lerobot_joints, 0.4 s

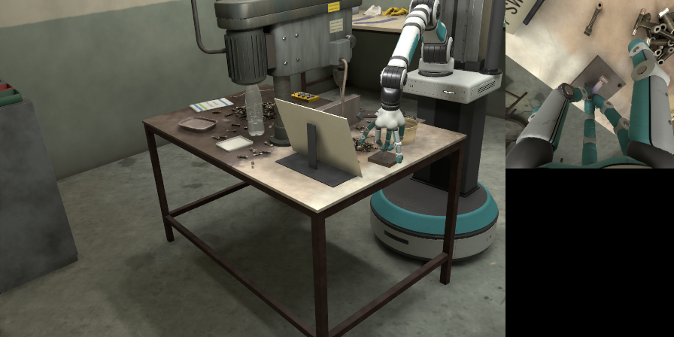R joints -20 50 67 -5 66 -149, 687 207 60, -3 -10 -99, -99 15 1, 6, tips 0 -12 146, 89 -29 145, 6 9 146, -6 8 145, -90 -29 145. Torso joints 514. Base. Camera 1956 1125 728, -54 -73 -42, -77 63 -9
{"j1.pos": -20.0, "j2.pos": 49.6, "j3.pos": 67.2, "j4.pos": -5.1, "j5.pos": 66.5, "j6.pos": -149.3, "grip.pos": 4, "thumb_x.pos": 0.0, "thumb_y.pos": -11.8, "thumb_z.pos": 146.2, "index_x.pos": 88.9, "index_y.pos": -28.7, "index_z.pos": 145.5, "middle_x.pos": 6.1, "middle_y.pos": 9.2, "middle_z.pos": 146.4, "ring_x.pos": -6.5, "ring_y.pos": 8.4, "ring_z.pos": 145.1, "little_x.pos": -89.6, "little_y.pos": -29.3, "little_z.pos": 145.4, "t1.pos": 514.3, "forward.pos": 0.0, "left.pos": 0.0, "turn_left.pos": 0.0}

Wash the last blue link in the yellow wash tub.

{"j1.pos": -20.3, "j2.pos": 34.3, "j3.pos": 88.7, "j4.pos": -3.2, "j5.pos": 59.1, "j6.pos": -145.2, "grip.pos": 0, "thumb_x.pos": 0.0, "thumb_y.pos": -1.6, "thumb_z.pos": 140.6, "index_x.pos": 88.6, "index_y.pos": -28.5, "index_z.pos": 145.6, "middle_x.pos": 0.7, "middle_y.pos": 1.5, "middle_z.pos": 141.0, "ring_x.pos": -2.1, "ring_y.pos": 2.2, "ring_z.pos": 141.1, "little_x.pos": -90.1, "little_y.pos": -29.3, "little_z.pos": 144.7, "t1.pos": 514.3, "forward.pos": 0.0, "left.pos": 0.0, "turn_left.pos": 0.0}
